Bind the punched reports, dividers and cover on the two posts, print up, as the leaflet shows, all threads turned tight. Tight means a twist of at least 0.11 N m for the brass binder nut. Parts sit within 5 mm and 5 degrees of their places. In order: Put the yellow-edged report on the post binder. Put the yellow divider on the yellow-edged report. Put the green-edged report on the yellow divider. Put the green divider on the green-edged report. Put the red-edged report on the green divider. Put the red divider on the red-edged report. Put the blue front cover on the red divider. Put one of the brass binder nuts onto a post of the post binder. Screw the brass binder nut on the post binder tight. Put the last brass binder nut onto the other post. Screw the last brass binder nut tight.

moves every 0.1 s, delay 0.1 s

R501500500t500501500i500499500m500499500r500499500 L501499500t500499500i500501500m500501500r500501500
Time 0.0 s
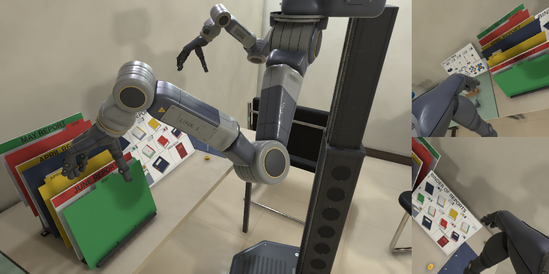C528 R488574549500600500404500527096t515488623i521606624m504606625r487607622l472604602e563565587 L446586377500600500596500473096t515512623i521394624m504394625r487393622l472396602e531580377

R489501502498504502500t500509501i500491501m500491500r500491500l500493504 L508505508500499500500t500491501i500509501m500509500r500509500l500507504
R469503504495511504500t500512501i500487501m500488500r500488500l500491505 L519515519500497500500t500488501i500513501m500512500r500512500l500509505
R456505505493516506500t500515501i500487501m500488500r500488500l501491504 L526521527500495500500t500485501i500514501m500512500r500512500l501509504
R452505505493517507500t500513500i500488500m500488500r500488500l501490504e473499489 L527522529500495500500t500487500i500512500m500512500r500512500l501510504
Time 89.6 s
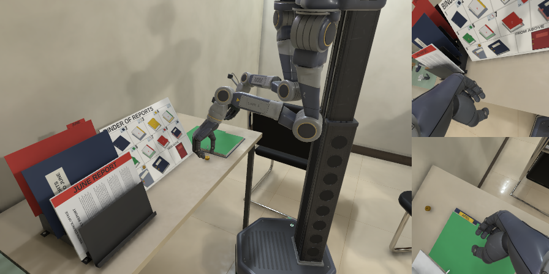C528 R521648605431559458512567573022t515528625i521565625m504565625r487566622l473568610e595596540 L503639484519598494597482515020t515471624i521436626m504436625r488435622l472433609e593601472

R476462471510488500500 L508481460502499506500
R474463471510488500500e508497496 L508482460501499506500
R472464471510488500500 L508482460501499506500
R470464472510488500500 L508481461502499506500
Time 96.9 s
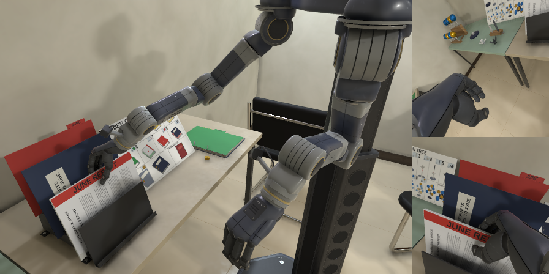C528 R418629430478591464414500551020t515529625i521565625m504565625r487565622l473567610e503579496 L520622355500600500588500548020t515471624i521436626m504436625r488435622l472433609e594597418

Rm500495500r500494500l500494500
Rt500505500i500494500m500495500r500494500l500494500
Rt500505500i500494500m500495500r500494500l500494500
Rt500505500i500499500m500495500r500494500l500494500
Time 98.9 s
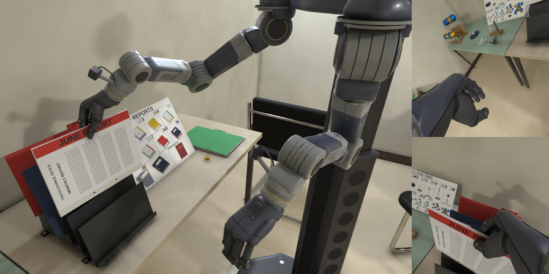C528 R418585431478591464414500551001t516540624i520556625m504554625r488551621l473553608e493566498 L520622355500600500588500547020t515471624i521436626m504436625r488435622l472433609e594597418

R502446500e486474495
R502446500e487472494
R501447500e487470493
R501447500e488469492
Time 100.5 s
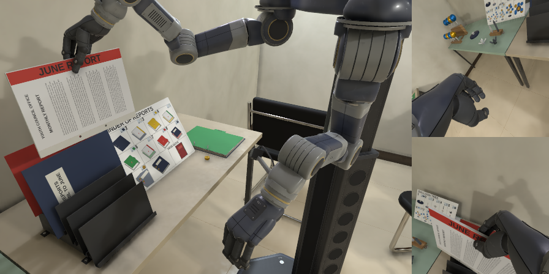C528 R418542430478591464414500551001t516539624i520556625m504554625r488551621l473553608e484542491 L520622355500600500588500548020t515471624i521436626m504436625r488435622l472433609e594597418

hold
B499498499
B497491494
B494479486
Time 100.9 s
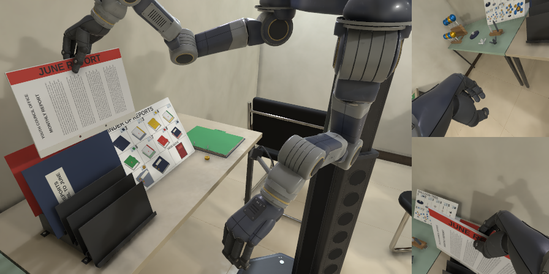C528 R418542431478591464414500552001t516539624i520556625m504554625r488551621l473553608e484542491 L520622355500600500588500547020t515471624i521436626m504436625r488435622l472433609e594597418

B491468478
Rt501520491i500488495r500499500 B487458471
B484450465
B482444461
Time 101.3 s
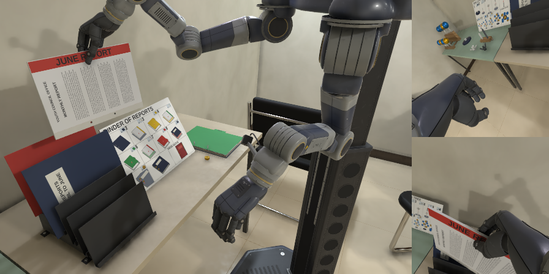C528 R418543459476591466418500558001t516539624i521556625m504554625r487552622l473553608e488542512 L515622376500600500591500541020t515471624i521436626m504436625r488435622l472433609e593597432

B482440459
Ri499490496r500497499 B481439459
B481441459
B482444460
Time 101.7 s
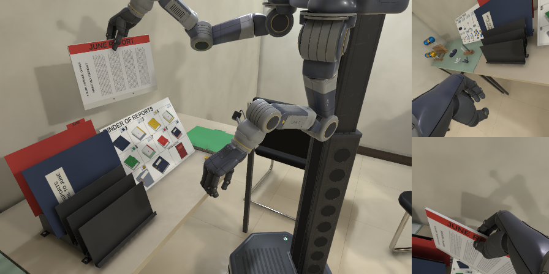C528 R425543514471591469427500569001t516539624i521556625m504554625r487552622l473553608e503542559 L509622418500600500596500528020t515471624i521436626m504436625r488435622l472433609e594597465

B484449464
B486455469
B489464475
B492475483
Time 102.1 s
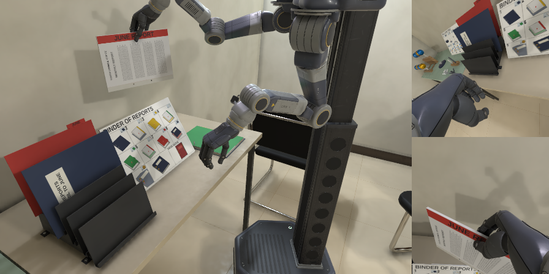C528 R435542552468590472434500575001t516539624i521556625m504554625r487552622l473553608e516542588 L509621448500600499598500518020t515471624i521436626m504436625r488435622l472433609e598597485

B496487491
hold
hold
hold
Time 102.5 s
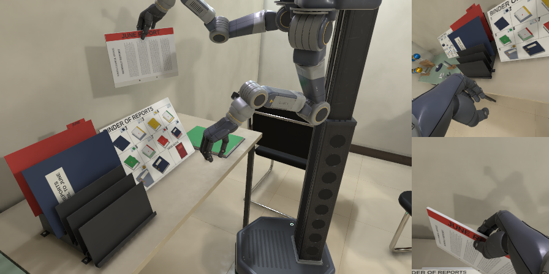C528 R436542556468591473435500576001t516539624i521556625m504554625r487552622l473553608e518541592 L509622451500600500599500517020t515471624i521436626m504436625r488435622l472433609e598597488

hold
hold
hold
hold
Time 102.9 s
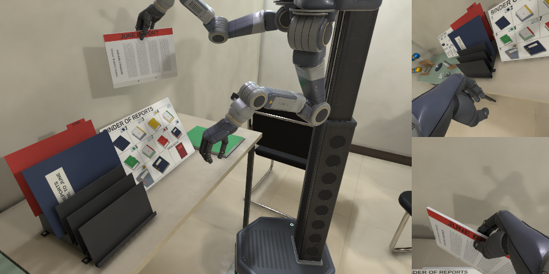C528 R436542556468591473436500576001t516539624i521556625m504554625r487552622l473553608e518542593 L509622452500600500599500516020t515471624i521436626m504436625r488435622l472433609e599597488

hold
hold
hold
R525499507495503501500
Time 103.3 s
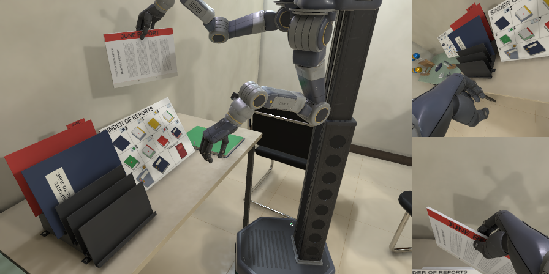C528 R436542556468591473435500576001t516539624i521556625m504554625r487552622l473553608e518542593 L509622452500600500599500516020t515471624i521436626m504436625r488435622l472433609e599597488

R548500514490505501500
R557502519487506501500
R556504518487506501500e521530521
R555507518487506501500e523530519
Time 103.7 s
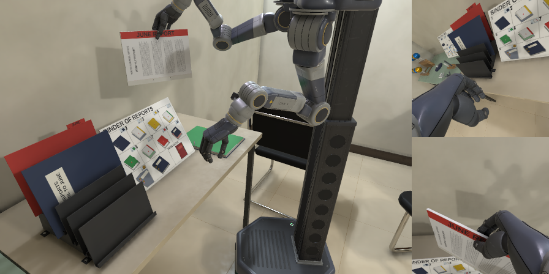C528 R457543563463584461442512581001t516539624i521555625m504554625r487552622l473553608e526554602 L509622452500600500599500516020t515471624i521436626m504436625r488435622l472433609e599597488

R553509517486507501500e527526523
R552512517486507500500m500497499r501497498e533519532
R552514518486507500500e540517535
R552518520485507501500e548523531
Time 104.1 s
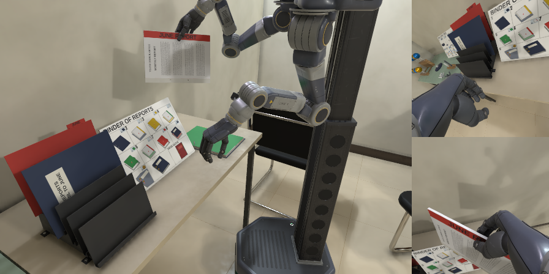C528 R476548570458576450449526582001t516539624i521555625m504554625r487551622l473553608e535562611 L509622452500600500599500516020t515471624i521436626m504436625r488435622l472433609e599597488

R551522520484507501500e557527526
R548526520484507500500e566531519
R545529519484507501500e571541498
R542532518484507501500e571552472
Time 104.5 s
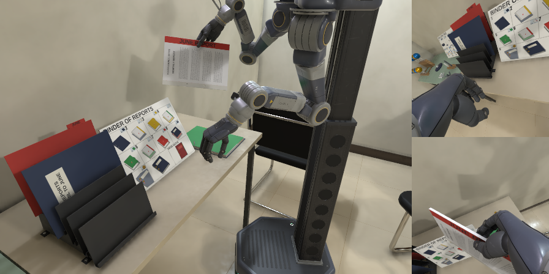C528 R498559581450560438459547578001t516539624i521555625m504554625r487551621l473553608e567579622 L509622452500600500599500516020t515471624i521436626m504436625r488435622l472433609e599597488

R538534516484507501500e567553448
R532534515485507501500r500499500
R528535514487507501500
R525536514487507501500 L499504508499500499500
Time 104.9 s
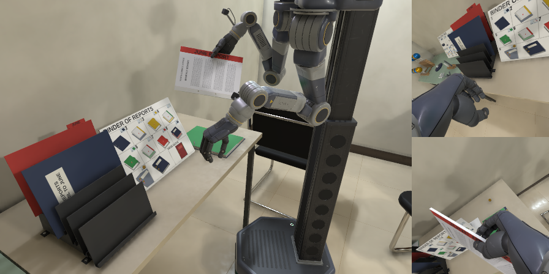C528 R511572587443546432465561571001t515539624i521555625m504554625r487551621l473553608e589596603 L509622452500600500599500516020t515471624i521436626m504436625r488435622l472433609e598597488

R521538513487507501500 L496512524498501496500
R519541513487506501500 L494519536498501494500
R517546513486506501500e487493438 L494522543498501493500
R516550513485507501500e496492459 L493522546497501493500
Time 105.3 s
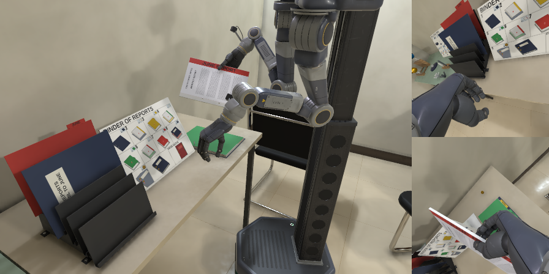C528 R519589594435531431471574561001t515538624i521555625m504554625r487552622l473553608e591602563 L507628463507600498599494516020t515471624i521436626m504436625r488435622l472433609e600597486

R514553513485507501500i500491497r501497499e502494474 L493522547497501493500
R512553513486507501500 L494523547497501493500
R508553512487507501500 L493523547497501493500
R504553512487507501500 L492523547498502493500
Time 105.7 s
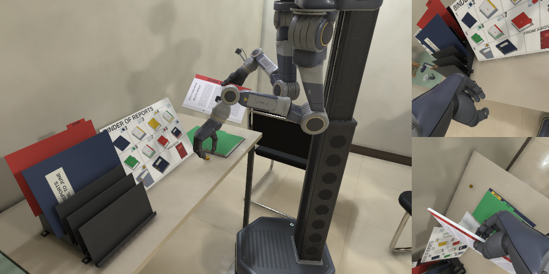C528 R524615601427514433476586544001t515538624i522555625m504554625r487552622l473553608e590599549 L502639486519598492597482514020t515471624i521436626m504436625r488435622l472433609e591601473

R501551510487506501500 L493523546498502492500
R500549509488506501500 L494524545497501492500
R499546508490506501500 L493523545497500492500
R498542507491505501500 L493522548498500492500
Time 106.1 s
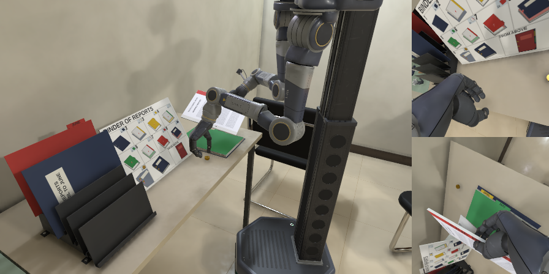C528 R523634605422502438478592531001t515538624i522555625m504554625r487552622l473553608e589600552 L499649503529595487595473513020t515471624i521436626m504436625r488435622l472433609e568601457

R497539506491504500500 L493522549499501493500
R496537505492504500500 L494522548498501493500
R496535504492504501500 L494522548498501493500
R497531504493504501500 L494520543499501493500
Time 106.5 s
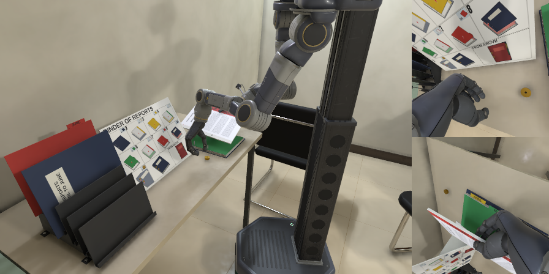C528 R521651607418495443479595521001t515538624i522555625m504554625r487552622l473553608e590601559 L495659524540590482592462514020t515471624i521436626m504436625r488435622l472433609e542593466

R499518502496502500500 L498512525
L501504507
R501498498
hold
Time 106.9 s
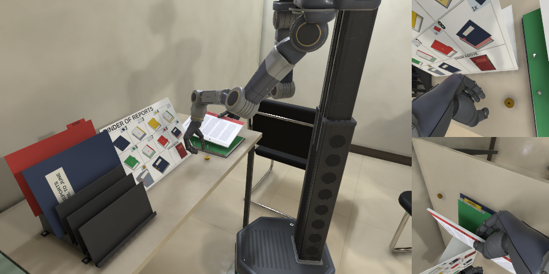C528 R520658609417492445479596517001t515538624i522555625m504554625r487552622l473553608e590602564 L494663533544588482590458513020t515471624i521436626m504436625r488435622l472433609e534587479

L501499498500500500500
hold
R499499500499500501500
hold
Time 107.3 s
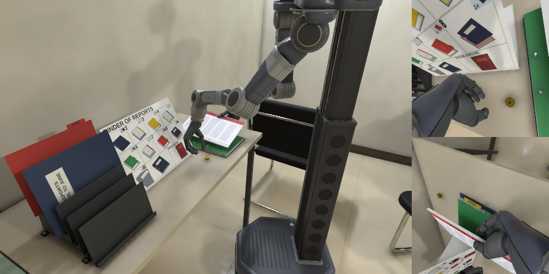C528 R520658609417492445479596517001t515538624i522555625m504554625r487552622l473553608e590602564 L494663533544588482590458513020t515471624i521436626m504436625r488435622l472433609e534587479

R500498499
hold
hold
R501499498499500500500
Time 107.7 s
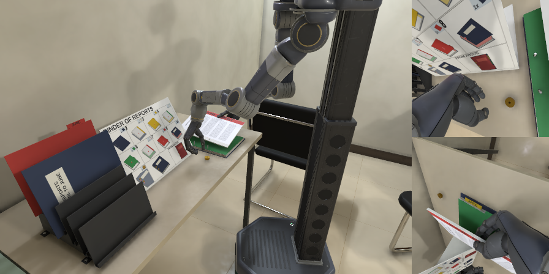C528 R520658609417491445479596517001t515538624i522555625m504554625r487552622l473553608e590602564 L494663533544588482590458513020t515471624i521436626m504436625r488435622l472433609e534587479

R499502493497501499500
R497505487495501497500t503521492i498492497r501496498
R496507485494501497500
R497507487495501497500
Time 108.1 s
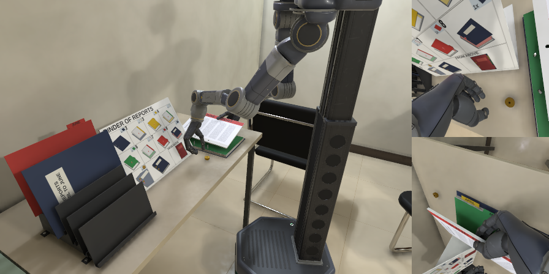C528 R519660605416492446483598513002t515538624i521555625m504554625r488552622l473553608e590602563 L494663533544588481590458513020t515471624i521436626m504436625r488435622l472433609e534587479

R499506490t503522491r500497499
R500506495498500499500
R500507497
R500506499
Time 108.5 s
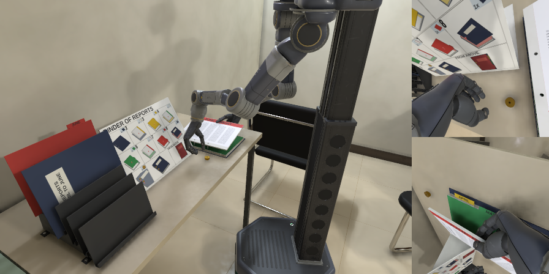C528 R518664602415493447486599509001t515538624i521555625m504554625r487552622l473553608e591602563 L494663533544588482590458513020t515471624i521436626m504436625r488435622l472433609e534587479

R500503499
hold
hold
hold
hold
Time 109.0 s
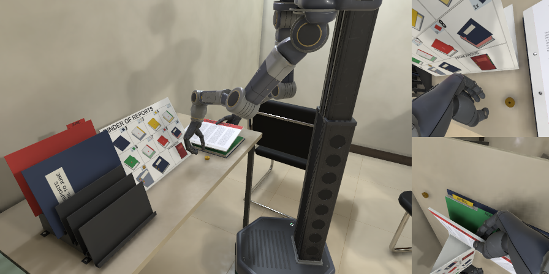C528 R518665602415493447486599509001t515538624i521555625m504554625r487552622l473553608e591602563 L494663533544588482590458513020t515471624i521436626m504436625r488435622l472433609e534587479

R501499498
hold
R501498498
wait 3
R500499499
R500499499501499500500
R499499499503499498500
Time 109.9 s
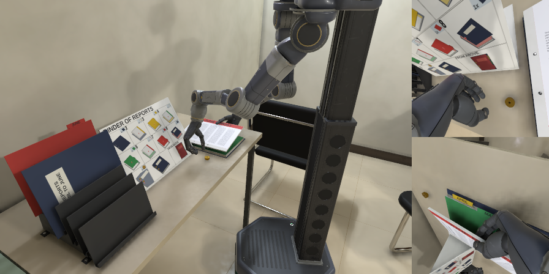C528 R518665602415493447486599509001t515538624i521555625m504554625r487552622l473553608e591602563 L494663533544588482590458513020t515471624i521436626m504436625r488435622l472433609e534587479

R499498498506500496500
R500498497508500495500
R500499497508500494500
R500499497509500494500e497497485
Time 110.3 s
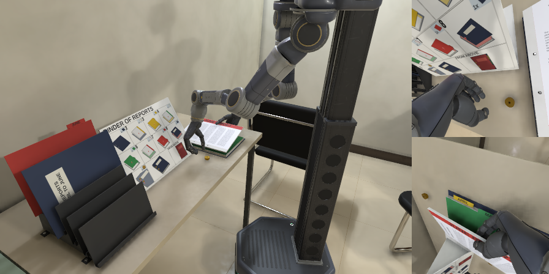C528 R517665602415502447491598518001t516539624i521555625m504554625r487552622l473553608e591602560 L494663533544588481590458513020t515471624i521436626m504436625r488435622l472433609e534587479

R500498497509500494500
R499498497509500493500
R500499497509500493500t501520492i500489496r501497498
R500499497509500494500
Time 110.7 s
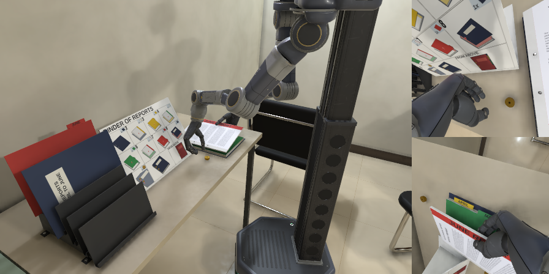C528 R517665602416517448500595531001t516540624i521557625m504554625r487551622l473553608e591600553 L494663533544588481590458513020t515471624i521436626m504436625r488435622l472433609e534587479

R499499497510500494500t501515495i500491497m500497499r500498499
R499499497506500496500t500505499i499497499m500499500r500499500
Rt500499500i499500500m500501500r500501500l500501500
Rt500497500i499501500m500502500r500502500l500502500
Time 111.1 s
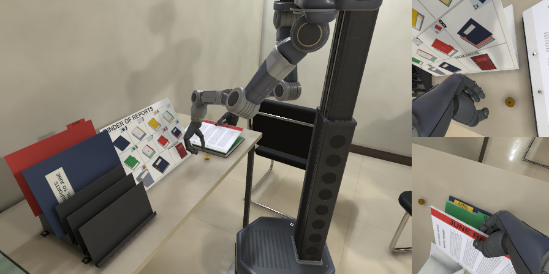C528 R517665602418530451508590542002t517540624i521558626m504555626r487552622l473553608e591599549 L494663533544588482590458513020t515471624i521436626m504436625r488435622l472433609e534587479

R500500498500500500500t500496499i500502499m500503499r500504500l500504500
Rt500495499i500503499m500504499r500505500l500505500
Rt499495500i500503499m500505500r500509500l500508500
Ri500502499m500504500r500507500
